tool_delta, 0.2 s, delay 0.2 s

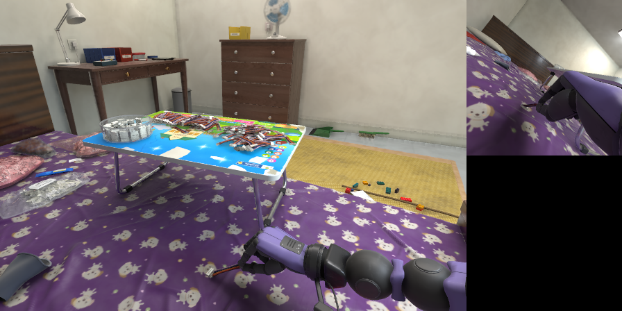R 22 430 426, -60 74 31, -62 -68 39, 0, tips 17 43 123, 19 53 120, 7 33 71, -8 29 64, -17 31 56. Base. Camera 494, 0 40 92, 100 1 0

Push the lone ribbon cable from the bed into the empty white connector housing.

R500499505t506524488i501482492m500500500r500500498l501500501 B500500500
